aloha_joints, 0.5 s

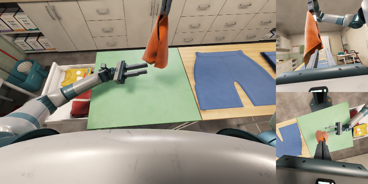R joints 123 27 -90 105 -58 97 99, 495 -85 1288, -1 0 -100, 34 94 0, 3. L joints 33 35 -62 101 -12 48 -116, 471 -34 1034, -10 -92 37, -99 11 0, 30. Torso joints 763. Base. Head 0 63. Camera 118 1 1467, 45 0 -89, 0 -100 0
[0.572, 0.615, -1.082, 1.756, -0.207, 0.830, -2.028, 0.23, 2.144, 0.477, -1.574, 1.830, -1.007, 1.685, 1.733, 0.02, 0.763, 0.000, 0.000, 0.000, -0.001, 1.101]

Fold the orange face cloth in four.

[0.595, 0.556, -1.101, 1.794, -0.237, 0.732, -2.003, 0.23, 2.145, 0.477, -1.574, 1.830, -1.006, 1.685, 1.734, 0.03, 0.763, 0.000, 0.000, 0.000, -0.001, 1.101]
